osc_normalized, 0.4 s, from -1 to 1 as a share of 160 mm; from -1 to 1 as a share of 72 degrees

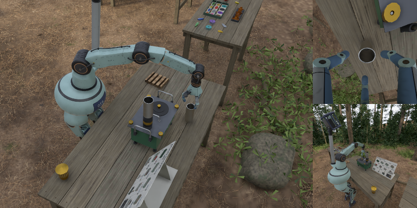R 635 214 190, 0 0 -100, -65 76 0, 85, tips 0 -50 147, 44 25 147, -44 26 146. Base. Camera 953 -1168 1575, -27 65 -71, 90 42 5

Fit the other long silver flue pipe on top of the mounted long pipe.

[-0.011, 0.002, -0.049, 0.000, 0.000, 0.000, -0.20, 0.000, 0.000, 0.000, 0.000, 0.000, 0.000, 0.000, 0.000, 0.000, 0.000, 0.000, 0.000]
